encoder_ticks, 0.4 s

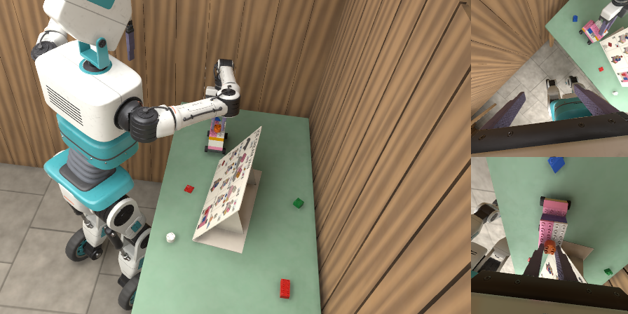R joints 85 22 -100 66 -85 102 10, 480 -210 882, -34 -23 -91, 56 -83 0, 30. L joints 112 35 -60 118 -51 115 -82, 272 137 1195, 0 0 -100, 0 -100 0, 128. Torso joints 384. Base. Camera -621 -1004 2182, 58 36 -74, 62 -78 11
3018,2300,915,2799,1077,3207,2164,30,3317,2443,1365,3395,1470,3356,1112,128,384,0,0,2048

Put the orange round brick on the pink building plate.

3015,2300,914,2797,1075,3203,2163,0,3317,2442,1365,3395,1470,3356,1112,128,384,0,0,2048
